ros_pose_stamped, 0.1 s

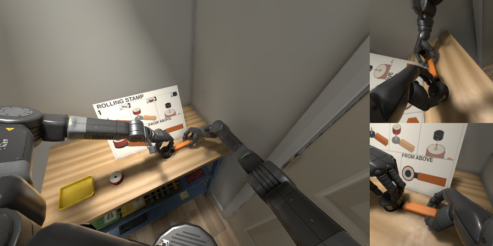R 535 110 18, -37 43 -83, 76 65 0, 23, tips 15 29 124, 23 66 125, 7 66 125, -11 43 56, -22 42 50. L 446 209 54, -1 0 -100, -76 65 1, 37, tips 15 -21 124, 24 -73 125, 7 -73 125, -10 -40 66, -21 -39 59. Base. Camera 72 20 660, 68 15 -71, 22 -98 0
right_pose: {position: {x: 0.5349, y: 0.1101, z: 0.0184}, orientation: {x: -0.398, y: -0.869, z: -0.122, w: 0.267}}
right_gripper: {position: 0.0226}
right_thumb: {thumb_x: 0.0148, thumb_y: 0.0285, thumb_z: 0.1239}
right_index: {index_x: 0.0232, index_y: 0.0659, index_z: 0.1250}
right_middle: {middle_x: 0.0067, middle_y: 0.0663, middle_z: 0.1247}
right_ring: {ring_x: -0.0105, ring_y: 0.0433, ring_z: 0.0556}
right_little: {little_x: -0.0219, little_y: 0.0417, little_z: 0.0504}
left_pose: {position: {x: 0.4464, y: 0.2085, z: 0.0543}, orientation: {x: 0.419, y: -0.908, z: -0.002, w: 0.002}}
left_gripper: {position: 0.0367}
left_thumb: {thumb_x: 0.0152, thumb_y: -0.0209, thumb_z: 0.1240}
left_index: {index_x: 0.0241, index_y: -0.0726, index_z: 0.1251}
left_middle: {middle_x: 0.0066, middle_y: -0.0725, middle_z: 0.1250}
left_ring: {ring_x: -0.0095, ring_y: -0.0403, ring_z: 0.0657}
left_little: {little_x: -0.0215, little_y: -0.0394, little_z: 0.0590}
base: {forward: 0.0000, left: 0.0000, turn_left: 0.000}

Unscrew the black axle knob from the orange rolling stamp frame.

right_pose: {position: {x: 0.5345, y: 0.1104, z: 0.0181}, orientation: {x: -0.398, y: -0.869, z: -0.122, w: 0.268}}
right_gripper: {position: 0.0076}
right_thumb: {thumb_x: 0.0158, thumb_y: 0.0495, thumb_z: 0.1169}
right_index: {index_x: 0.0221, index_y: 0.0552, index_z: 0.1218}
right_middle: {middle_x: 0.0060, middle_y: 0.0583, middle_z: 0.1225}
right_ring: {ring_x: -0.0102, ring_y: 0.0428, ring_z: 0.0558}
right_little: {little_x: -0.0220, little_y: 0.0416, little_z: 0.0501}
left_pose: {position: {x: 0.4474, y: 0.2086, z: 0.0546}, orientation: {x: 0.328, y: -0.945, z: 0.001, w: 0.001}}
left_gripper: {position: 0.0372}
left_thumb: {thumb_x: 0.0151, thumb_y: -0.0208, thumb_z: 0.1239}
left_index: {index_x: 0.0242, index_y: -0.0722, index_z: 0.1252}
left_middle: {middle_x: 0.0067, middle_y: -0.0725, middle_z: 0.1250}
left_ring: {ring_x: -0.0095, ring_y: -0.0404, ring_z: 0.0653}
left_little: {little_x: -0.0213, little_y: -0.0394, little_z: 0.0588}
base: {forward: 0.0000, left: 0.0002, turn_left: 0.000}
